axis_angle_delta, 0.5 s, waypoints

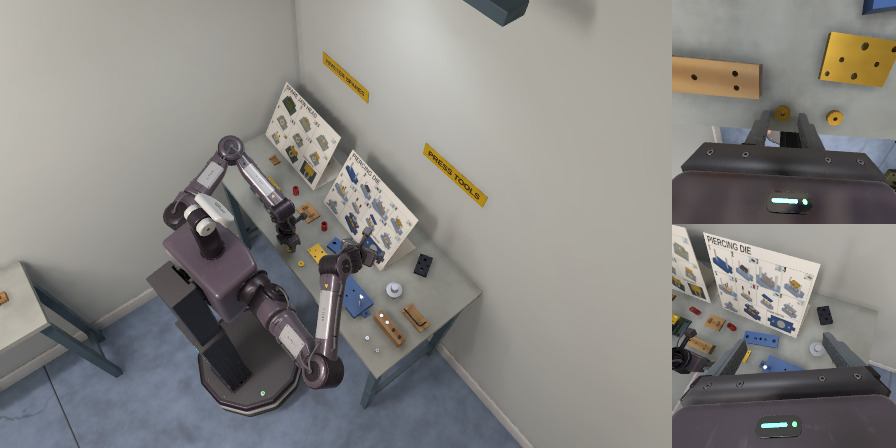R 437 -312 1208, 65 20 -73, 29 -96 0, 110. L 364 22 888, 0 0 -100, -16 -99 0, 40. Base. Camera -188 -745 2591, 38 35 -85, 69 -72 1

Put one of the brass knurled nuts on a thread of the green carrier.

right position: 0.0 0.0 0.0; rotation: -0.94 -0.33 0.03 0.1
left position: -0.2 0.2 -2.3
base: 0.0 0.0 0.0
